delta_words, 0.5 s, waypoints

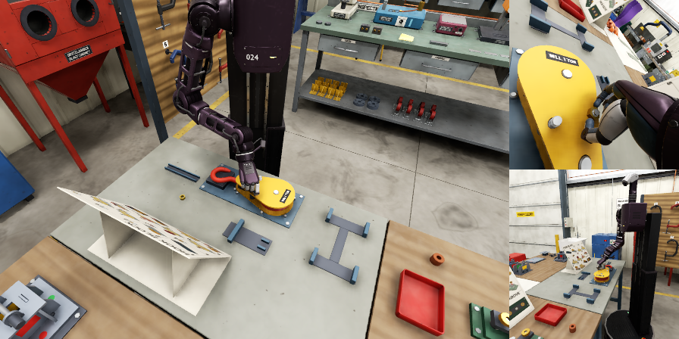R 7 727 619, 0 100 -1, 30 -1 -95, 14, tips 15 21 91, 15 58 92, 6 37 53, -8 36 47, -19 35 42. Base. Camera 787, 1 71 71, 100 -2 0

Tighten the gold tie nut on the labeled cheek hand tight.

R ccw 67 open 1t500498500i500502500m499499508r500498506l501498506 B500499501
